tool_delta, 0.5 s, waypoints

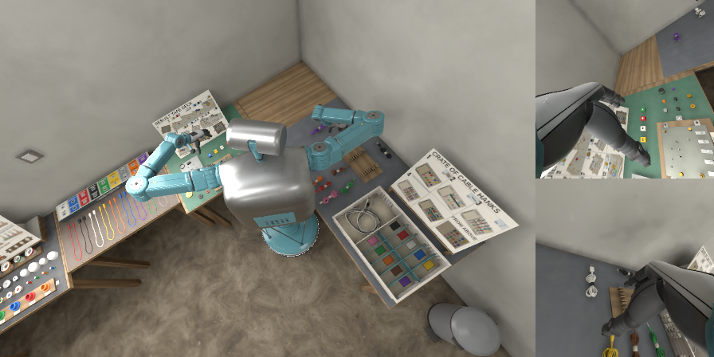R 193 1281 800, 5 100 1, 99 -5 -12, 57, tips 16 -3 125, 16 94 127, 6 43 74. L -562 1142 712, 0 100 0, -45 0 -89, 96, tips 15 12 123, 21 -106 124, 4 -106 125. Base. Camera 1450, -16 91 38, 98 17 0

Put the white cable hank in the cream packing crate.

R532562534513497563469t500523499i500482498m500499501 L500500500 B500500500
